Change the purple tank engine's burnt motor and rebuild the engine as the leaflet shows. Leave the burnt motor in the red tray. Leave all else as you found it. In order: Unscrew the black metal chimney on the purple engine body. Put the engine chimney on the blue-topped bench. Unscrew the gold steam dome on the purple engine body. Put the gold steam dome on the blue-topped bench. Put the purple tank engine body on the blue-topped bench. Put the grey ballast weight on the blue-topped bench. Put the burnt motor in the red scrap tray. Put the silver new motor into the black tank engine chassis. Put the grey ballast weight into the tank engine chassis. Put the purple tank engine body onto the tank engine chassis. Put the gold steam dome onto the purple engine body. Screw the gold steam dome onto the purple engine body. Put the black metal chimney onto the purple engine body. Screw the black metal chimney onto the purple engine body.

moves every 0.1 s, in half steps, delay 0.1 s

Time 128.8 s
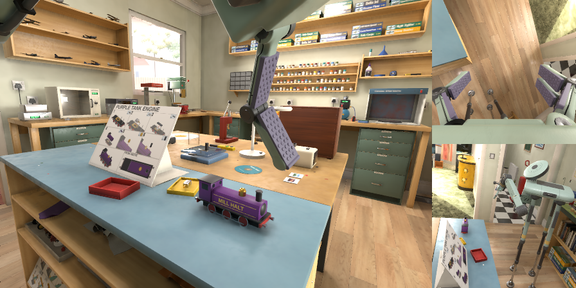C511 R523505279550587495554465423120e419500303

hold
B500502503
B501507510
B502515519
B503523529
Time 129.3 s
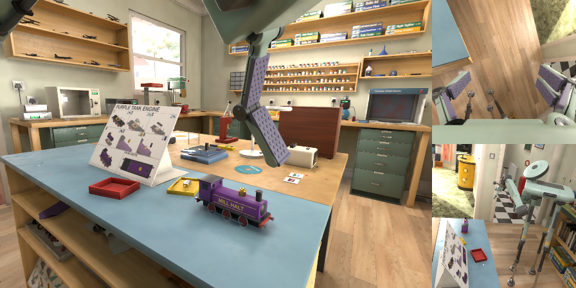C511 R521505282550587496555465424120e418500303

B503529538
B503535546
B503539551
B503542554
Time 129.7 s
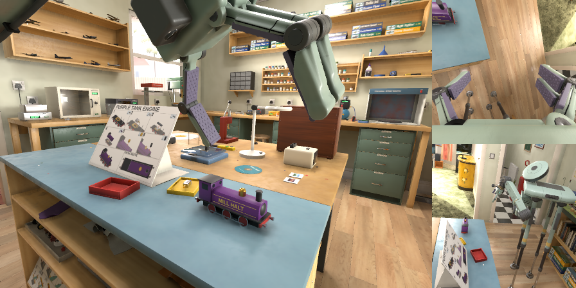C511 R506505304550587502564465431120e403500312

B503541554
B504541554
B504539550
B503536546
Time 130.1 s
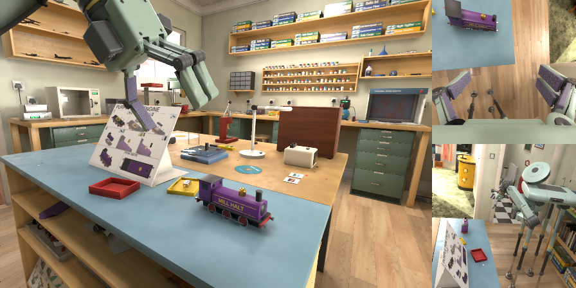C511 R479505333549587510574465443120e372500324

B502531540
B502524533
B502517524
B501509513
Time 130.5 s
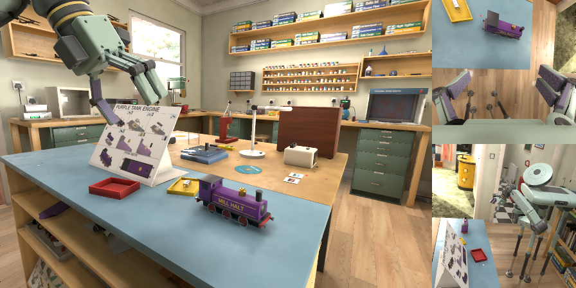C511 R462505346548587515579465450120e358500328

hold
hold
hold
hold
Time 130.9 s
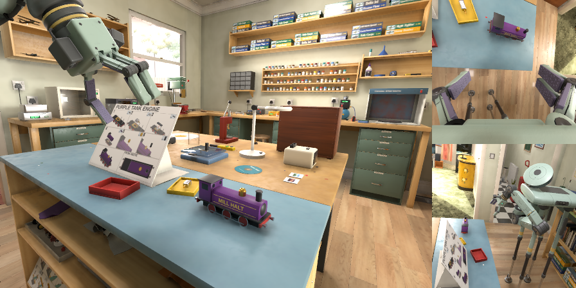C511 R459505348548587515580465451120e354500328

hold
R507504503502504498480
R515508509507510497500
R527516518513516496500
R538522524518522493500
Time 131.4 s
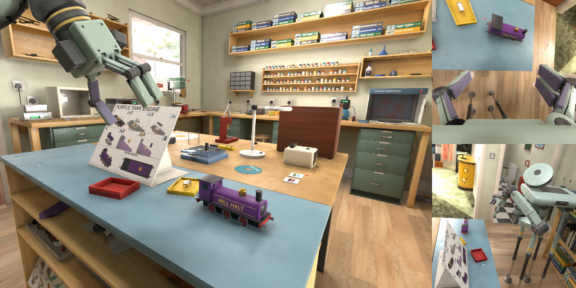C511 R461506349549586516578465448116e355501330

R551528530522530492500
R558532536528534491500
R564534539533534490500
R562534537533534490500
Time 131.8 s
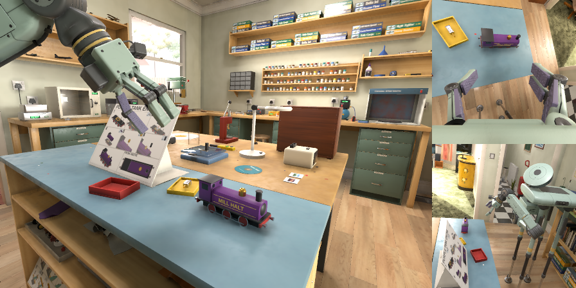C511 R471511355556581518564471429100e358508339

R562534537533534490500
R564536539534532490500
R562534539536530493500
R562534539536530493500
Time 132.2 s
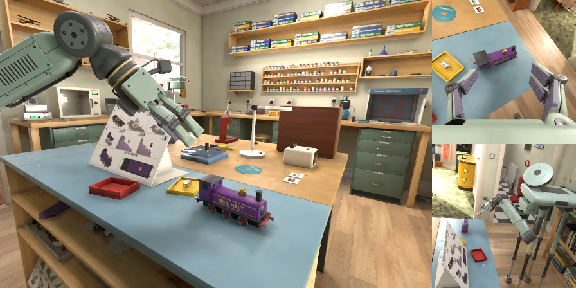C511 R484518363566572521543486411100e364518349

R558532536536528493500
R555530533534524492500
R546524527530520494500
R536520523524516494500
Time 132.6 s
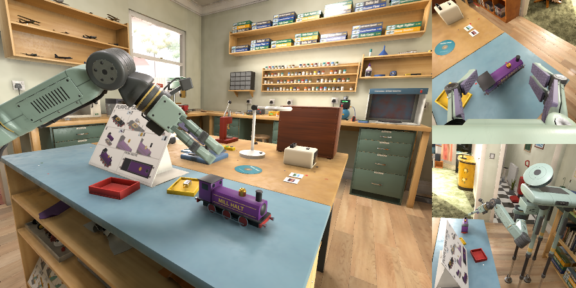C511 R496525370574563524524508403100e370527355

R523514517517510495500
R514508511511506498500
R507504505
R504502503502500498500
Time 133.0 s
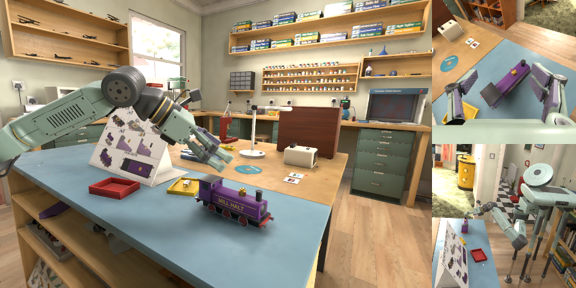C511 R502528374578558525516520403100e373532357

hold
R500500500500500500500
hold
hold
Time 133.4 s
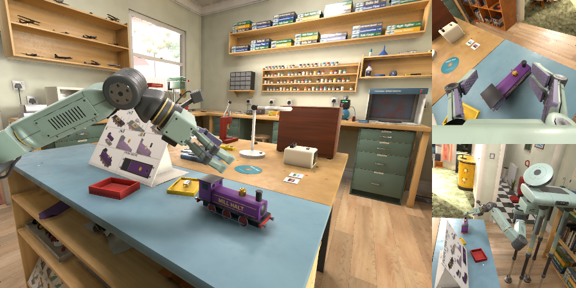C511 R503529374578557525516521403100e373532358

hold
R502500498505504505460
R504504499512510511460
R511506496521520518460
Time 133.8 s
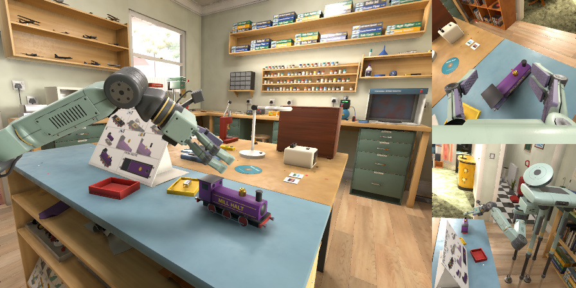C511 R503529374577559525512525404097e374531358

R515510495527528528460
R520512494534538535460
R520514492537544540460
R522514492537548540460
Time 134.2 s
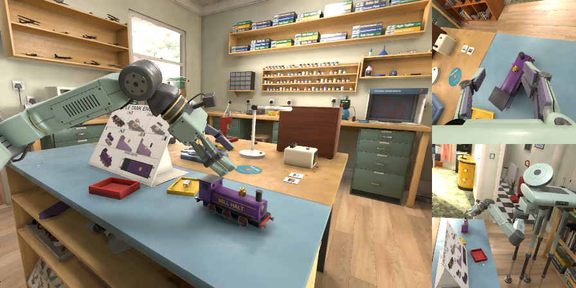C511 R506531373569569522485543411068e378524362

R524514490537552540462
R522514492533554539500
R522512492531556539500
R522512492529558538500
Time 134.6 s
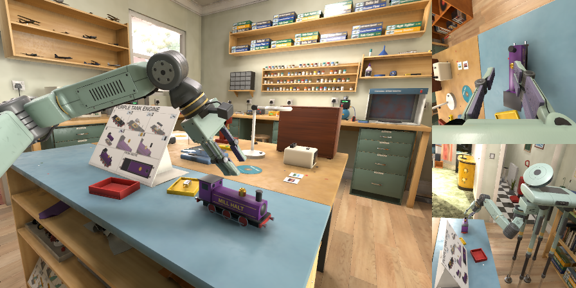C511 R511534371555582517442552438032e390513367

R522514490526560536500
R522514490522562535500
R522514492520562534500
R522512492518566534500
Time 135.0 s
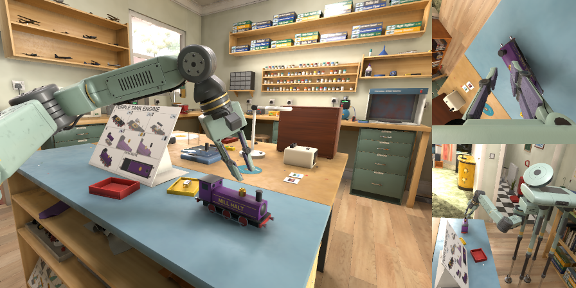C511 R515537369539592512411540479026e403506371

R522512492514566533500
R522512492510566531500
R522514490508568530500
R520514492504566529500
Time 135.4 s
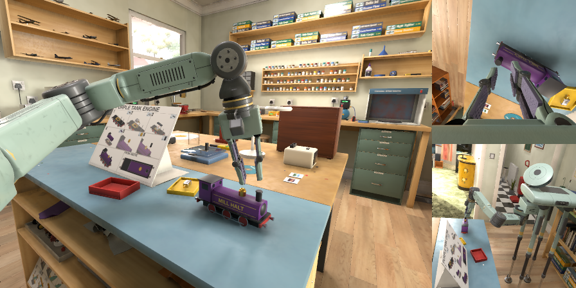C511 R520539368521598506405518527026e418502374

R520512492501562527500
R518510493500554522500
R513508494499544516500
R509504496498530512500
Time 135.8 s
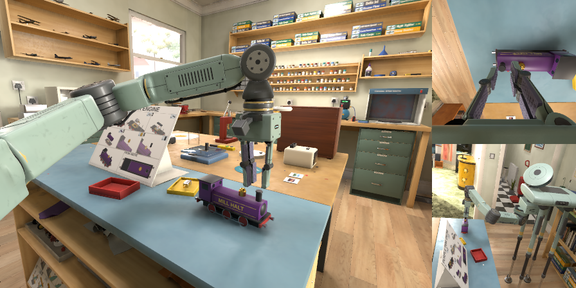C511 R524542366504600501423502564026e432502375

R505502497499518506500
R502502498500508502500
R500502500500504502500
hold
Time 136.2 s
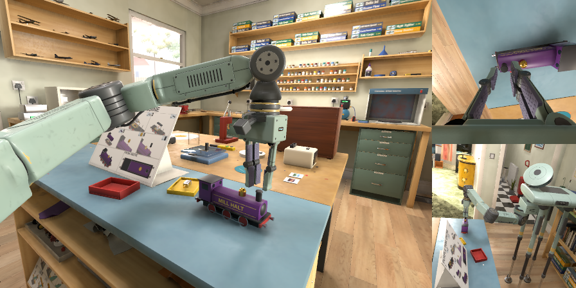C511 R525542365500600500432500573026e437502374

R500500500500500500500
hold
hold
hold
R500502500500508500500e496492497
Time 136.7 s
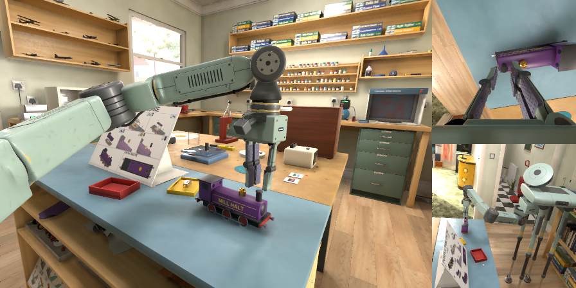C511 R525542365500600500432500573026e437503374

R500506500500518500500e493482495
R498510500500528500500
R498516500500534500500
R500526500500524500500
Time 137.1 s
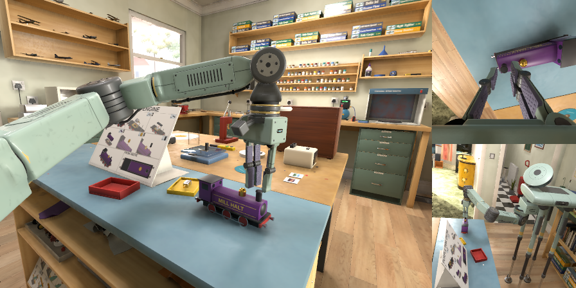C511 R525543365500600500441500580026e436501374

R500532500500510500500
R500528500500502500500
R500518500500500500474
R500510500
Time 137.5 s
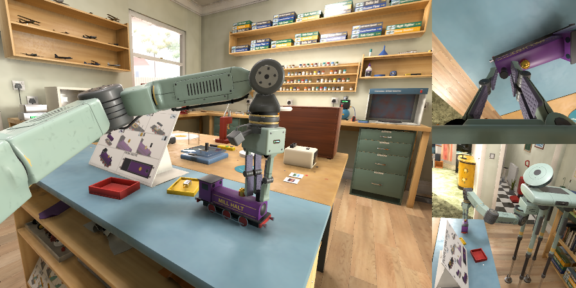C511 R524549365500600500450500587026e436505375

hold
hold
hold
hold
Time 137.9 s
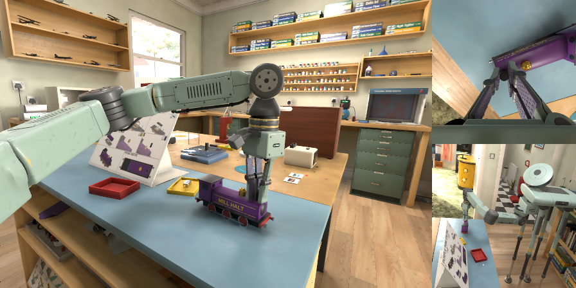C511 R524550365500600500450500586014e436505375

hold
hold
hold
hold
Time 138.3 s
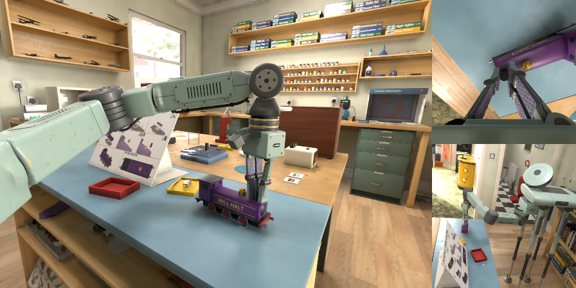C511 R524550365500600500450500586013e436505375

R500502500
R500502500500492500500
R500504500500454500500
R500504500500412500500
R500504500500388500500
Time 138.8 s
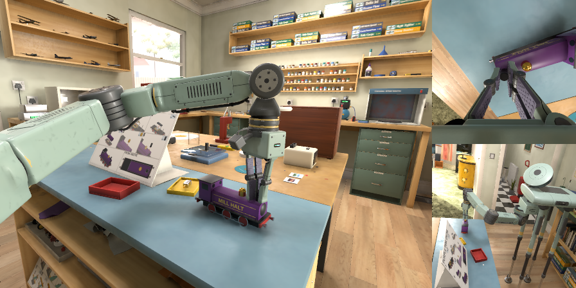C511 R525550365500600500440500580013e436504375

R500504502500382500500
R500502502500380500500e492462488
R498502502500384500500
R498500502500384500500e496490497
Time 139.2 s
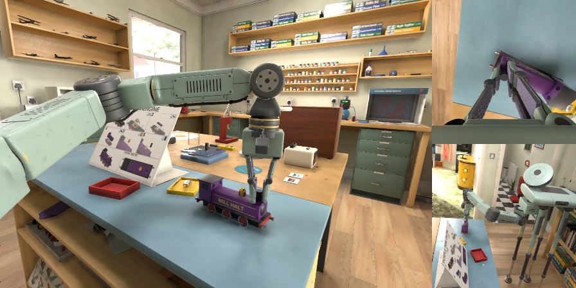C511 R525550365500600500400500502013e435496372

R498500502500382500500
R500500502498382500500e496494497
R498498502500384500500e498500500
R498498502500384500500
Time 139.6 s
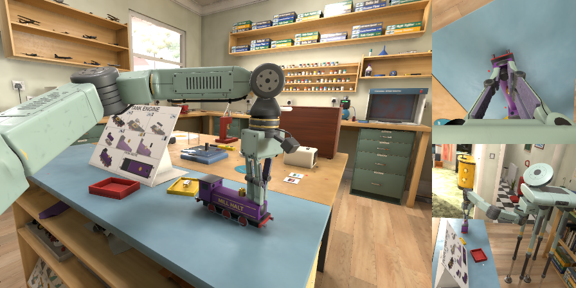C511 R525550366500600500424500435013e435495372

R498500502500382500500e497508504
R498498502500384500500
R500500500500382500500e499510504
R500498500500384500500e500504502
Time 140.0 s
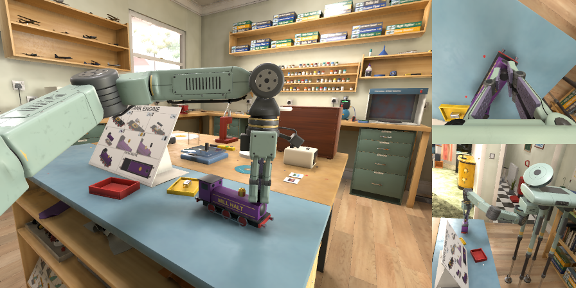C511 R524550366500600500497500400013e434496372

R500498500500384500500
R498498500500384500500e498498500
R498498500500384500500
R500498500500382500500e500506502
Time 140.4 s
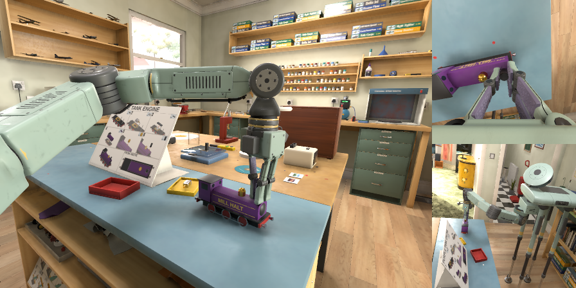C511 R524550366500600500571500430013e434495372

R500498500500384500500e502506502
R500500498500386500500e502502500
R500498498500384500500e500502500
R500498498500384500500
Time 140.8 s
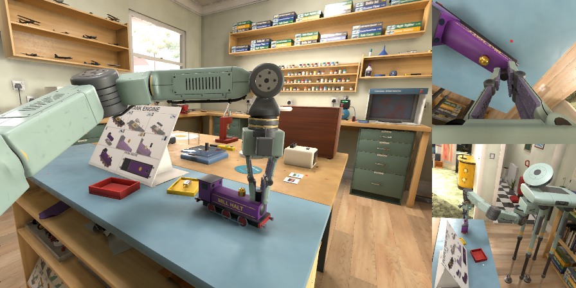C511 R524550366500600500600500506013e434496372

R500498500500392500500e499482494
R500498500500428500500
hold
hold
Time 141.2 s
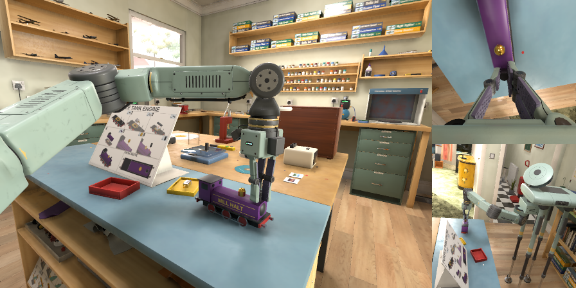C511 R524550365500600500571500570013e434493372

R500498500500500500500
R500498500500500500510
hold
hold
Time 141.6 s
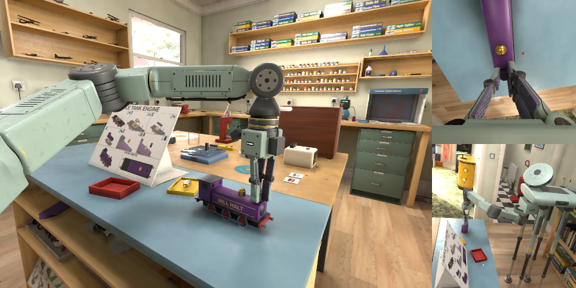C511 R524550365500600500571500570015e434493371

hold
R500502500500508500500
R500502500500550500500
R500500500500594500500
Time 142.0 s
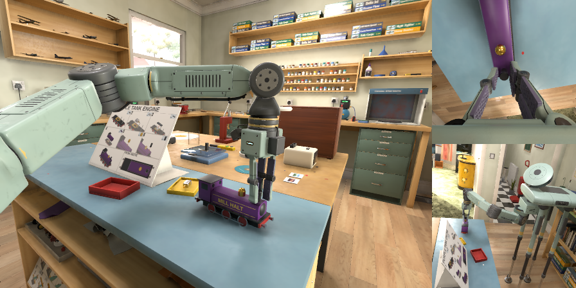C511 R524550366500600500575500567023e434493372

R500500500500618500500
R500500500500622500500
R500500500500628500500
R500500500500626500500
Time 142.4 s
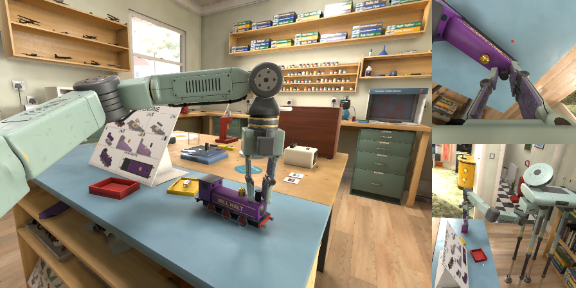C511 R524550365500600500599500489023e435499374

R502500502500624500500e506536509
R500500500502626500500e505528507
R500502500500626500500e502502500
R500500500500626500500
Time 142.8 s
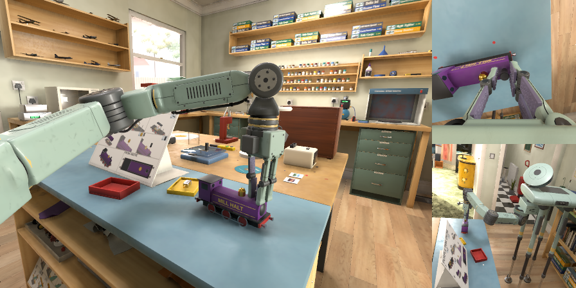C511 R524550366500600500554500416023e436506375

R502500500500624500500
R502500500500626500500e500494498
R502500500500626500500
R500498500500624500500e500500500
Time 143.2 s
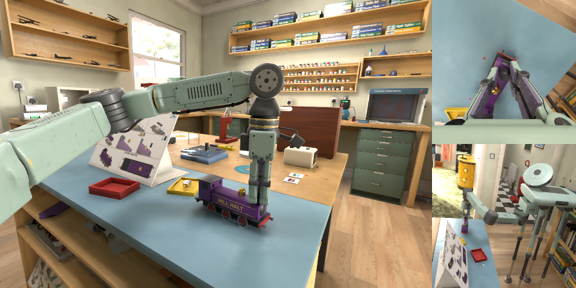C511 R524550366500600500468500405023e436506375

R500502500500624500500e498496500
R500500500500624500500
R500500498500626500500e498500500
R500500498500626500500e498494498
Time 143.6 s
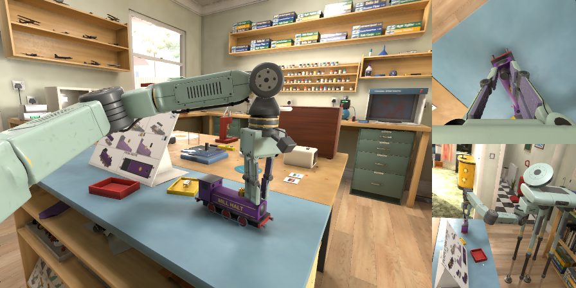C511 R524550366500600500406500465023e436505375

R500500500500624500500
R500498500500626500500e502508502
R500502500500628500500e498496500
R500500500500616500487
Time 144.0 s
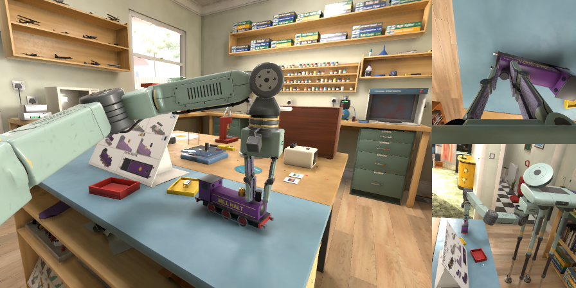C511 R525550366500600500420500561023e436505375

R498500500500576500500
hold
R500500500
hold
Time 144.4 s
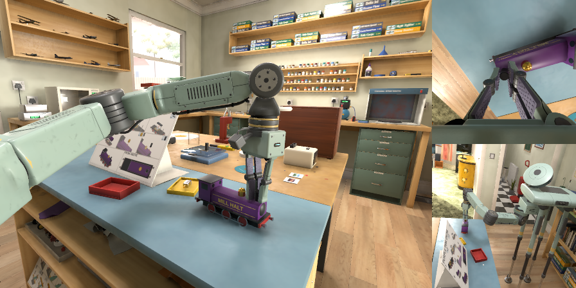C511 R524550365500600500445500583014e436506376

hold
R500500500500492500500
R500500500500450500500
R500500500500406500500
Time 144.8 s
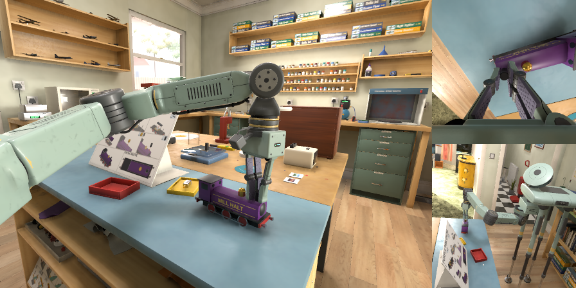C511 R524550365500600500441500580013e436506376

R500500500500380500500
R500500500500376500500
R500500500500376500500
R500500500500374500500e494458487
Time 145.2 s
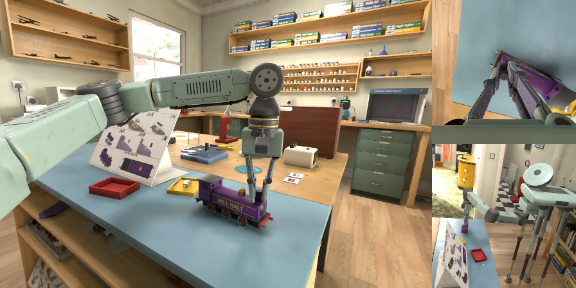C511 R524550366500600500401500510013e435501374

R500500500500374500500
R500500500500374500500e499488496
R500500500500374500500
R500500500500376500500e502508502
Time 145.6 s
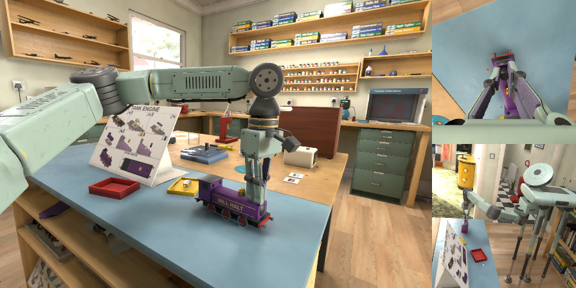C511 R524550366500600500430500428013e434495372

R500500500500376500500e500502500
R500500500500374500500e501512504
R500500500500376500500e500504502
R500500500500376500500e498494498
